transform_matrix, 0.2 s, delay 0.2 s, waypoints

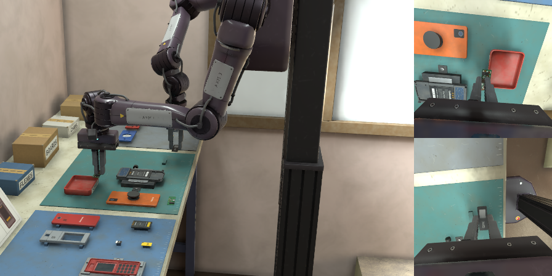R 289 -150 60, 0 0 -100, -100 -1 0, 19. L 481 77 57, 0 0 -100, 100 2 0, 6. Base. Camera 18 1641 775, 9 -93 -36, -99 -10 3
right matrix: 0.014 -1.000 -0.001 0.289 -1.000 -0.014 0.000 -0.150 0.000 0.001 -1.000 0.060; gripper: 0.019
left matrix: -0.017 1.000 -0.004 0.481 1.000 0.017 -0.001 0.077 -0.001 -0.004 -1.000 0.057; gripper: 0.006
base: 0.000 0.000 0.000

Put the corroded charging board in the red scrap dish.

right matrix: 0.000 -1.000 -0.001 0.289 -1.000 0.000 0.001 -0.150 -0.001 0.001 -1.000 0.060; gripper: 0.000
left matrix: -0.004 1.000 0.003 0.527 1.000 0.004 0.000 0.095 0.000 0.003 -1.000 0.046; gripper: 0.000
base: 0.001 -0.001 -0.001
